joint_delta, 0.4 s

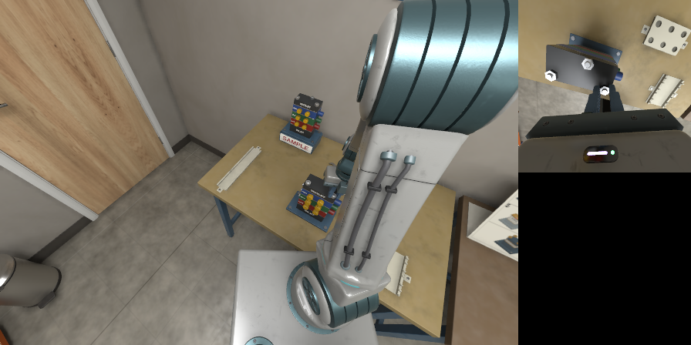R joints -19 13 -39 141 15 30 157, 353 -92 214, 0 0 -100, -17 -99 0, 16. Torso joints 607. Base. Camera -3 152 809, 59 2 -80, 3 -100 0

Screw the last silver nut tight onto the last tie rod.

R500499499502505495508512 B500500500
